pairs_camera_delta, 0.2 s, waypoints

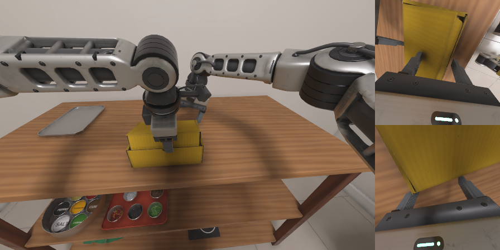R -18 -12 499, -31 81 50, -95 -21 -24, 94. L -51 30 364, -3 56 83, 9 83 -56, 70. Base. Head -5 33. Camera 325, 0 -83 -55

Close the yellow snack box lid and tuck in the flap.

R: position x=+0 y=+0 z=+0 | L: position x=+0 y=+13 z=+5 rotation rx=-0.3 ry=+0.0 rz=+0.0 grip=-1 | base forward=+0 left=+0 turn_left=+0.0
